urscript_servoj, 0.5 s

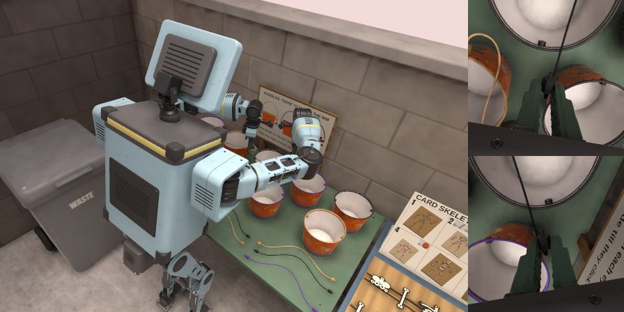R joints 97 32 -81 68 81 -94 -80, 592 -251 203, 0 -2 -100, 90 43 -1, 13. L joints 97 -1 -83 69 81 -94 4, 495 -56 203, -1 0 -100, -90 -43 1, 12. Torso joints 490. Base. Camera -492 -632 1081, 64 43 -64, 60 -80 5
servoj([1.6934, 0.5508, -1.4067, 1.1808, 1.4212, -1.6323, -1.3983]) # right
rq_move(226) # right
servoj([1.6913, -0.0101, -1.4444, 1.1958, 1.4213, -1.6445, 0.0683]) # left
rq_move(226) # left
set_torso([0.490])
set_base([0.000, 0.000, 0.0000])

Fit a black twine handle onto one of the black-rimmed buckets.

servoj([1.5856, 0.5085, -1.4245, 1.0836, 1.3626, -1.5153, -1.4521]) # right
rq_move(254) # right
servoj([1.5953, -0.0172, -1.5210, 1.1386, 1.3630, -1.5290, 0.0333]) # left
rq_move(254) # left
